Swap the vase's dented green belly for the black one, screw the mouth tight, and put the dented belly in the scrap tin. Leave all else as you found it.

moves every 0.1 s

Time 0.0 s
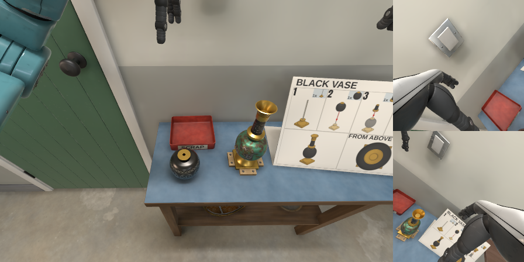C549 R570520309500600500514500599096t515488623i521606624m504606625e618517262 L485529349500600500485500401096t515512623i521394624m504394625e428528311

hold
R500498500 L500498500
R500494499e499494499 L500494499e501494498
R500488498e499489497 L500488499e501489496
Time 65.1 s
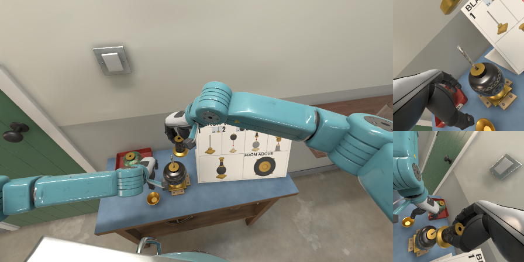C549 R483605332500600499422501562021t516528624i524564625m506563626e571559294 L456655322501600500515500401067t515494624i524412625m506412625e393584276

R474518509 L493540473500483500500
R488518504 L496530479500487500500
R497514501 L498520485500491500500
R500509501 L499511492500495500500
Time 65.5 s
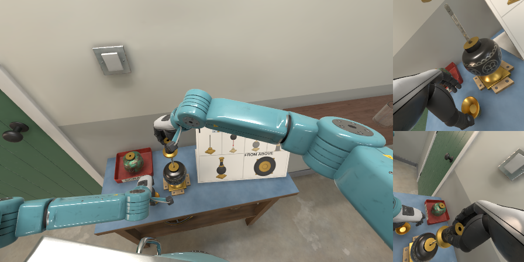C549 R476612334500600499422501562021t516528624i524564625m506563626e563562294 L454668313501600500534500406067t515494624i524412625m506412625e397592269

R500504501 L499506497
R500501500 L499502499500499500500
hold
hold
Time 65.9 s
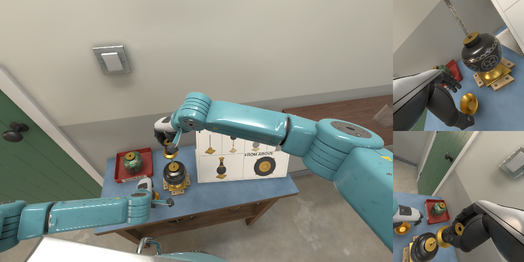C549 R476613334500600500422500562021t516528624i524564625m506563626e563562294 L454669312501600500536500407067t515494624i524412625m506412625e398593268

hold
hold
R501503499502500500500 L501508500499500501500
R502505498504500501500 L502516500
R501507498503500501500 L501523500500500501500
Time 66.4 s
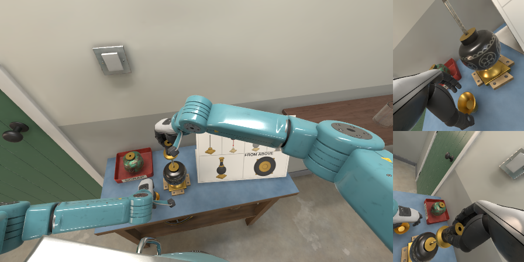C549 R476614334499600503422498562021t516528624i524564625m506563626e565563294 L454673312500600499536499407067t515494624i524412625m506412625e399595268

R501507499 L500526500e511507500
R499506499 L500523500
R500506500 L500516500
L500509500
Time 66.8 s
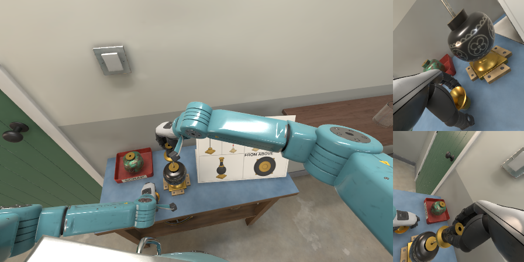C549 R476617333499600503422497562021t516528624i524564625m506563626e565565293 L454682312499600500536500407067t515494624i524412625m506412625e404597268

hold
hold
Lt500497500i500503500m500503500
Lt500495500i500505500m500505500
Lt500495500i500505500m500505500
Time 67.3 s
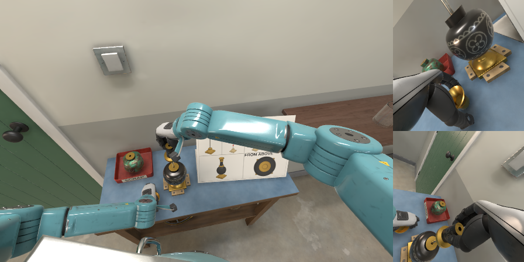C549 R477618334499600503422497562021t516528624i524564625m506563626e565565293 L454683312499600500536500407062t515492624i524415625m506415625e404598268

Lt500495500i500505500m500505500
Lt500496500i500505500m500505500
Lt500496500i500505500m500505500
Lt500496500i500505500m500505500
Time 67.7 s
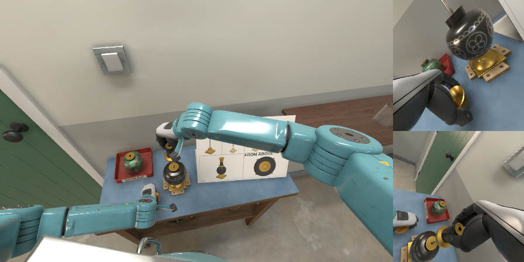C549 R477618334499600503422497562021t516528624i524564625m506563626e565565293 L454683312499600500536500407051t515487624i524421625m506421625e404598268

Lt500496500i500505500m500505500
Rt502533486 Lt500496500i500505500m500505500
Lt500496500i500505500m500505500
Lt500496500i500505500m500505500
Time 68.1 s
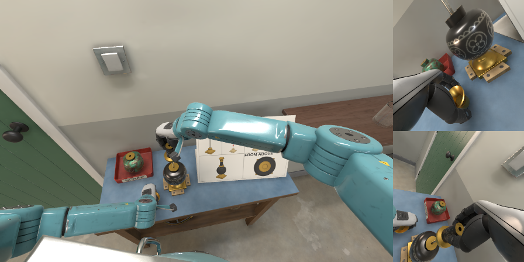C549 R477618334499600503422497562021t515528624i524564625m506563626e565565293 L454683312499600500536500407040t515482624i524427625m506427625e404598268

Lt500496500i500505500m500505500
Lt500496500i500505500m500505500
Lt500496500i500505500m500505500
Lt500495500i500505500m501500500
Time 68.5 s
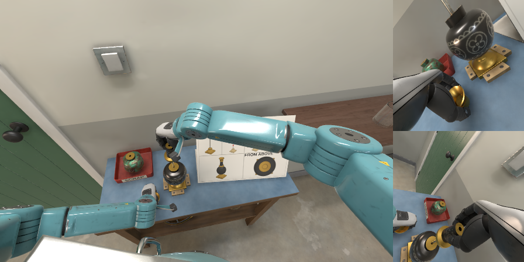C549 R477618334499600503422497562021t514528624i524564625m506563626e565565293 L454683312499600500536500407031t515478624i524433626m506432625e404598268

Lt500499500i500501500m500501500
Lt501487497i499506498m500507497
Lt502475492i498513496m499514495
Lm499513495
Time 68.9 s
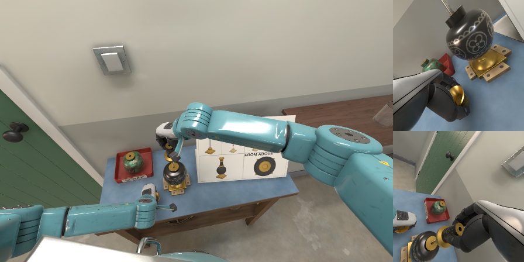C549 R477618334499600503422497562021t514528624i524564625m506563626e565565293 L454683312499600500536500407026t515475624i524434625m507433625e404598268

Lt502476493i498513496m499513495
hold
Lm500513495
Rt505533487m499485493 Li498514496
R500501500 Lt502475492m500514495
R500509500 Lt502474492
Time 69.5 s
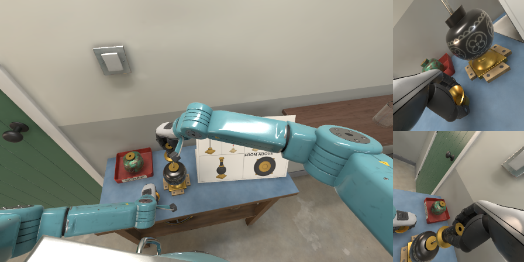C549 R477618334499600503422497562021t515528624i524564625m506563626e565565293 L454683312499600500536500407026t515475624i524435625m507433625e404598268

R500519500
R500526500
R500529500
R500528499
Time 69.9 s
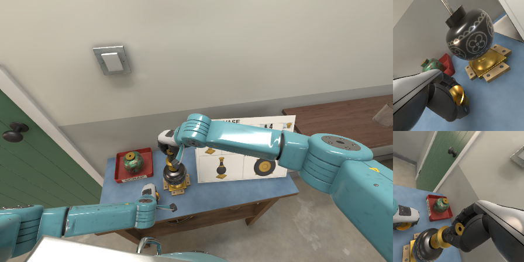C549 R476628334499600503422497562021t515528624i523564625m506563626e563570291 L454683312499600500536500407026t515474624i524435625m507433625e404598268

R500523500
R500517500
R500512500t502526491i498485495m500489495
R500506500t501509498i499495499m500496499
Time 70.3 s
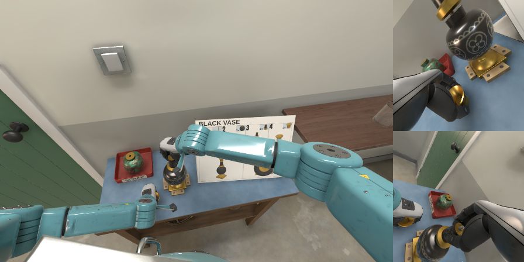C549 R476636334499600503422497562021t515528624i524564625m506563625e561573289 L454683312499600500536500407026t515474624i524435625m507433625e404598268

Rt500499500i500501500m500501500
Rt500499500i500501500
Rt500499500i500502500m500502500
Rt500498500i500502500m500502500
Rt500495500i500506500m500507500
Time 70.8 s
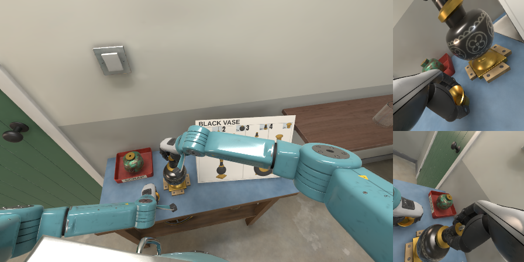C549 R476637334499600504422497562027t515525624i524567625m505566626e561574289 L454683312499600500536500407026t515474624i524435625m507433625e404598268

Rt500494500i500508500m500509499
Rt500496500i500505500m501507499
Rm501503500
hold
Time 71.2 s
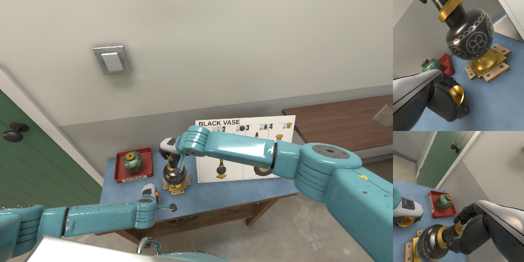C549 R476637334499600503422497562039t515520624i524573625m506574625e561574289 L454683312499600500536500407026t515474624i524435625m507433625e404598268

hold
R500491500t500501500
R500480500
R500468500e506488506
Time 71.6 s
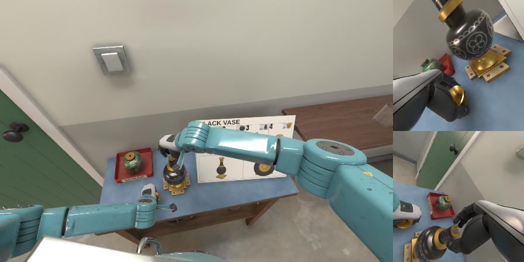C549 R476631334499600504422497562038t515520624i524573625m506574626e562572290 L454683312499600500536500407026t515474624i524435625m507433625e404598268

R503460498t500497500i500503500m500503500e510485507
R515459495t500496500i500504500m500504500e521482506
R528464491e533483502 L500498500
R540474487e542488496 L500489500
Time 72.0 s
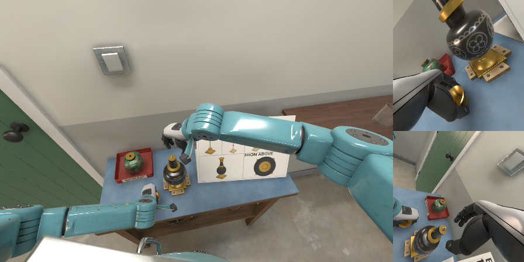C549 R485615331499600504422497562045t515517624i524577625m506577626e572565292 L454683312499600500536500407026t515475624i524435625m507433625e404598268

R547483484499500499500e548491491 L500477500
R551486483498500499500e550491486 L501463501
R551487482 L503453503500499500500t503472491i498515495m499515494
R551487482498500500500 L509448509500497500500t503469489i498517494m499517493
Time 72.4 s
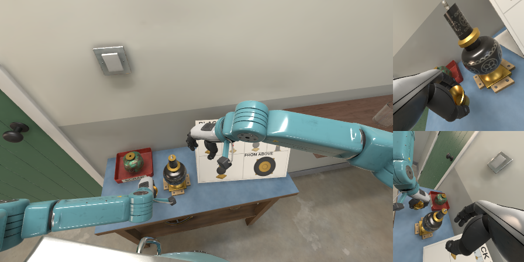C549 R506609324500600503422498562046t515517624i524577625m506578626e593561286 L455666313500600500538500407025t515474624i524435625m507433625e399593269

R551488483 L515447515500495500500t503467487i497518494m499518492e505494518
R550488484 L520447520500494500500e514497524
R547489484498500500500 L522449522499493501500e522499525
R538490487 L523449522499492501500e528500526
